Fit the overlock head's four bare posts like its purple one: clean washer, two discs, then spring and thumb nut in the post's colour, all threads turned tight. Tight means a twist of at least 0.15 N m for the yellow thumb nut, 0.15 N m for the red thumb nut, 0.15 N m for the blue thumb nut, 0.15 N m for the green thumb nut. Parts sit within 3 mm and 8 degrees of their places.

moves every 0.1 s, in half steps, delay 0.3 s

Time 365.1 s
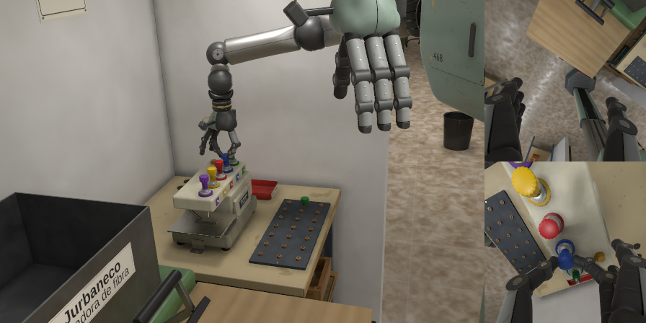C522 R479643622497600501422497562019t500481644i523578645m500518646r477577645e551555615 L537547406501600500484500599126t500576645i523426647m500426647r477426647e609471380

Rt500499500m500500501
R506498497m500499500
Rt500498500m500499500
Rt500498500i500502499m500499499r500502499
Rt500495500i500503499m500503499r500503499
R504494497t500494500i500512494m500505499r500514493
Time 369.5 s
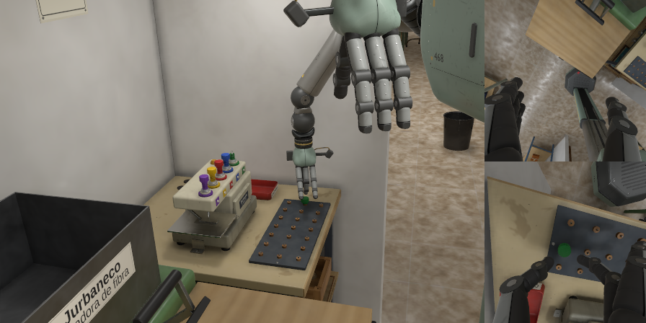C522 R542684638500600498499498400035t500473644i523600631m500526646r477603629e584549635 L537547406501600500484500599126t500576645i523426647m500426647r477426647e608471380

R504528499500502510500
R504522499500500508500
R502516498t500501500i500502498m500499500
R502510500t500504500m500496500
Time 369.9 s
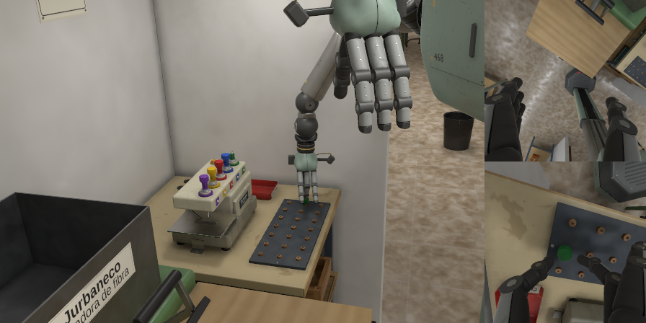C522 R542690638493600497499497400035t500473644i523600631m500526646r477603629e583552634 L537547406501600500484500599126t500576645i523426647m500426647r477426647e608471380

R502508498
Rm500496500
Rt500504500m500496500
Rm500496500
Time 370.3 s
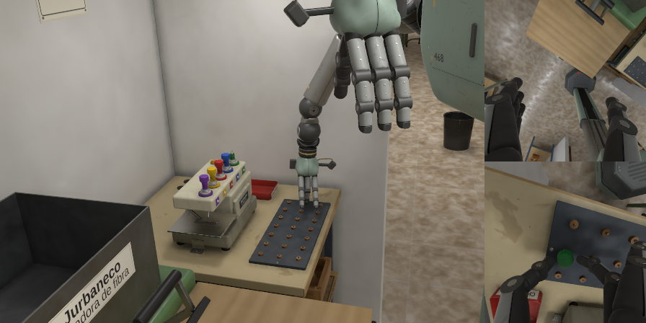C522 R542694638492600497500497400031t500475644i523600632m500524646r477603629e582554633 L537547406501600500484500599126t500576645i523426647m500426647r477426647e608471380

Rt500504500m500496500
Rm500496500
Rt500502500m500496499
Rt500507497i500500499m500487495r500496503
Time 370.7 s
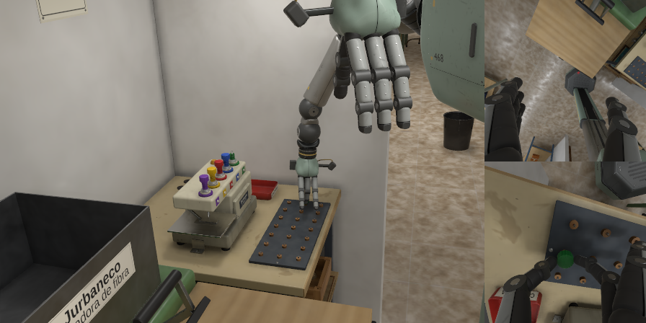C522 R542694638492600497500497400024t500478644i523600632m500520646r477603629e582555633 L537547406501600500484500599126t500576645i523426647m500426647r477426647e608471380

R502494500t500513495i500497502m500479491r500494505
R502490500t500515494i500494504m500478490r500494505
R502484500t500515495i500495504m500478491r500494505
R502478498500498500500i500497502r500494505
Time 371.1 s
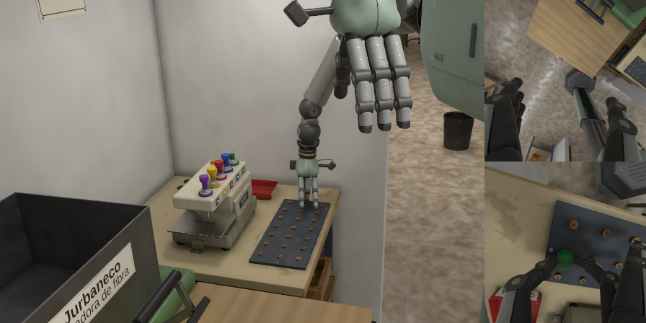C522 R542694638492600497500497400021t500480644i523597634m500518646r477600632e583554634 L537547406501600500484500599126t500576645i523426647m500426647r477426647e608471380

R502466498502488500500i500499501r500493505
R498454498502476500500i500499501r500493505
R485438497502466498500i500498501r500494504
R471426498504458497500i500498501r500494503
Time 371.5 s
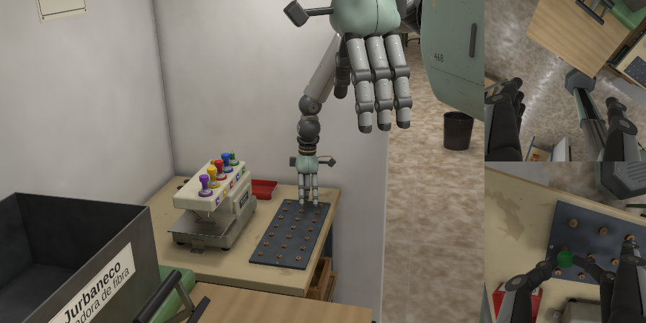C522 R542689638492600497503498400020t500480644i523590639m500518646r477593637e584551635 L537547406501600500484500599126t500576645i523426647m500426647r477426647e608471380

R457424498504454499500
R451426497504454499500r500497502
R446426496504454497500r500495503
R446426496504454497500
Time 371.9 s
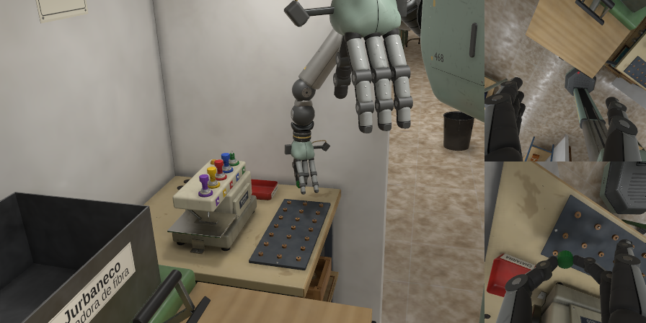C522 R536675638493600498533500405020t500480644i523585643m500518646r477585642e588544637 L537547406501600500484500599126t500576645i523426647m500426647r477426647e608471380

R446428496502456498500r500498501
R446428496502456498500
R448430496502456498500r500500499
R446428494504454497500
